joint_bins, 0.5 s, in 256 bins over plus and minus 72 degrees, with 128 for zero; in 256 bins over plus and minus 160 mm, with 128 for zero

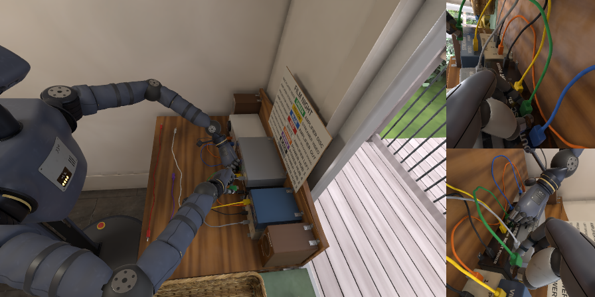R joints 92 26 -108 87 72 -21 -28, 651 9 139, 65 4 -76, -2 100 4, 7, tips 13 31 124, 16 60 126, 7 45 63, -10 43 56, -22 42 51. L joints 78 37 -101 67 126 -25 -104, 708 179 43, 64 1 -77, 3 100 4, 9, tips 18 -32 124, 16 -65 127, 7 -45 62, -10 -43 56, -22 -42 51. Torso joints 676. Base. Camera 501 -439 870, 14 66 -74, 99 -12 9

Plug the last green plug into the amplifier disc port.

127 128 136 141 106 116 151 0 128 128 128 128 128 128 128 128 128 128 128 128 128 128 128 150 149 112 161 121 132 145 43 126 132 128 128 125 127 128 130 136 128 130 133 128 130 133 127 128 128 128
